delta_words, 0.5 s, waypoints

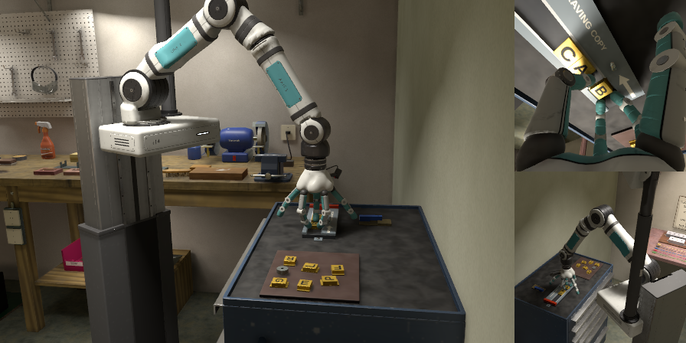R 147 444 1306, -1 100 0, -19 0 -98, 36, tips 0 -26 146, 104 -34 136, 14 21 146, -15 22 146, -102 -33 138. Camera 475, -1 22 97, 100 3 0

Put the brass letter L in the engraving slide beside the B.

R right 2 up 2 away 9 tipaway 0 open 1t500501499i503499498m501500500r501499499l496499497
